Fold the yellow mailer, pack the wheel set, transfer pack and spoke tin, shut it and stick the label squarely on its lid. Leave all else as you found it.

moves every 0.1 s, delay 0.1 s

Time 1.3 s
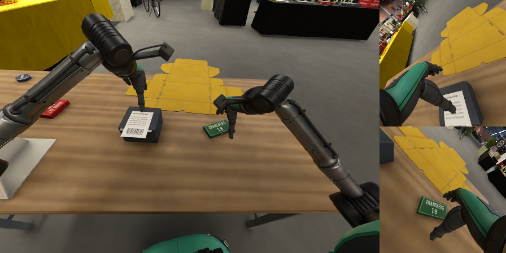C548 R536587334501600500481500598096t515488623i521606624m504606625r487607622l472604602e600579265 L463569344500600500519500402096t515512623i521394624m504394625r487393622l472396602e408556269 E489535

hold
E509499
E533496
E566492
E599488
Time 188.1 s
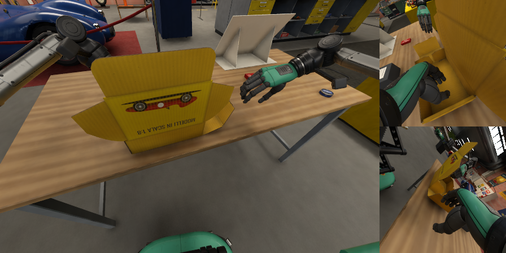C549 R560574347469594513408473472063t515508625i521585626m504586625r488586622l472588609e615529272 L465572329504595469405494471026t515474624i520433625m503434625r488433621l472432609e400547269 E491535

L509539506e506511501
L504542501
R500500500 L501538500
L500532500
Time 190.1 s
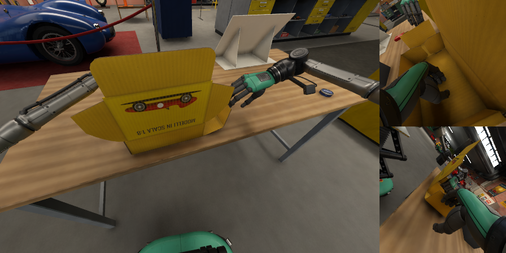C549 R544578348459591502415463463063t515508625i521585626m504586625r488586622l472588609e607535282 L471596330502597476405495471025t515473624i520433625m504434625r488434621l472430609e402557268 E491535

R458489487484500500500e486505512
R458498487484500502500e485514512 Lm500493503
R460501487487500504500e487519508 Lr499490504
R463504488490500506500e490522504
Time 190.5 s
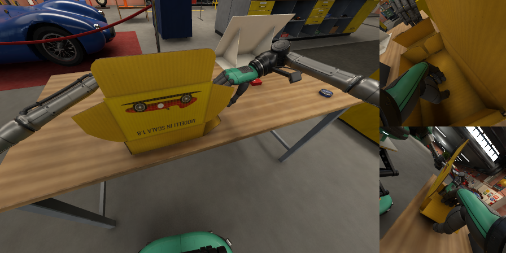C549 R528574342459590484415456471062t515508625i521585626m504586625r488586622l472588609e602538286 L471596330502597476405495471025t515473624i520433625m504433625r488433621l472430609e402557268 E491535

R467505489493500507500e492523501 Lm500493504
R470508491496501505500
R473511492
R477519492501499496500t500502500 Lr499489503
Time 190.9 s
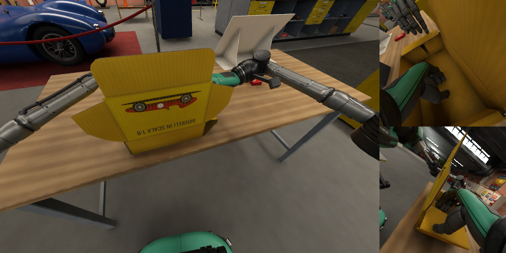C549 R514574337452584475419447476064t515506624i521585626m504586625r488586622l472588609e598546288 L471596330502597477405495471025t515473624i520433625m504434625r488434622l472430609e402557268 E491535

R479526493502498493500 Lm501492503
R484526496501499496500t499501501
R490525497t498499501
R502501505499500502500i500499500m500499500r500498500l500499500 L498503504499500500500 B500500500
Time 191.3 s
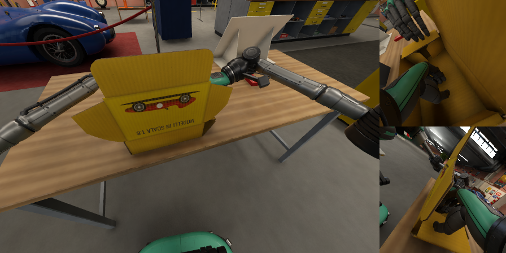C549 R508575336460589479414455474057t517513623i521585626m504586625r488586622l472588609e596545291 L471596331502597477405495470025t515473624i520433625m504433626r488432622l472430609e402557269 E491535

R503500505
R500500504499500503500t497491501l500499500 Lm499495501
R500502500t498495501 Lm499497500r498495501
Rt498496500 Lm499499500
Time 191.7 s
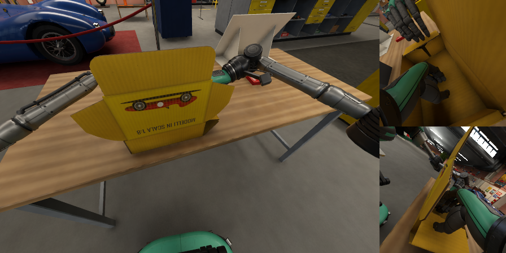C549 R508574335460589478415455474060t515509625i521584626m504585625r488585622l472587609e596544289 L471595330503597477405496470028t515473624i520433625m505428627r488427624l472430609e402557267 E491535

Lm499501500r499498500
Lm499502499r499499500
Lm499503499r499500499
Lm500503499r500501499
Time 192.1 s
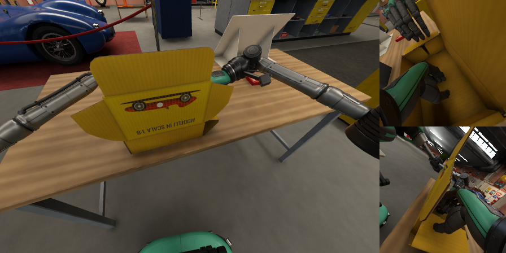C549 R508574335459589478415454474061t514509625i521584626m504585625r488584622l472587609e596545290 L471595331503597477405496470027t515473624i520433625m504429627r487428623l472430609e402557267 E491535

Lm500503499r500502500
R503501503t499497500i500501500m500501500r500502500l500501500 Lr500503500
R512494508500500499500 L499505500m500502500r500503500
R521486514501500499500t500498500 L499507499r500504500
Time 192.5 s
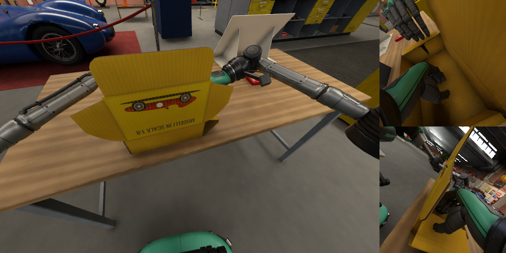C549 R509574335459588478415454474062t514507625i521585626m504585625r488585622l472587609e596545289 L471596330503597477405495471026t515473624i520433625m503432625r487429622l472430609e402557267 E491535

R528484516502500499500 L498509499
R532487516504500500500e506489497 L497510499m501499500r500503500
R538492517507500501500t500502500 L497510499
R544498517510500503500t501502500
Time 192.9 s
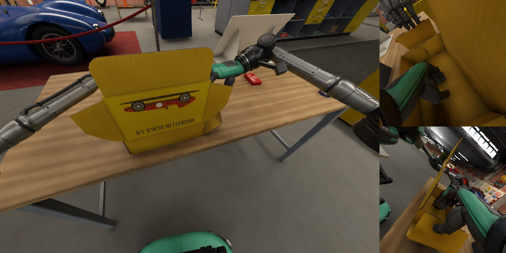C549 R522568343459590482415456472065t514505625i521585626m504586625r488586622l472588609e599541288 L472597331503597478404496471025t515473624i520433625m504435625r488432621l472430609e402558267 E491535

R546503517510500505500t501502500 Lm500498501r499503501
R545506517510500506500 Lm500497501
R543511517509500506500e506502495
R539518515507499507500e500504499
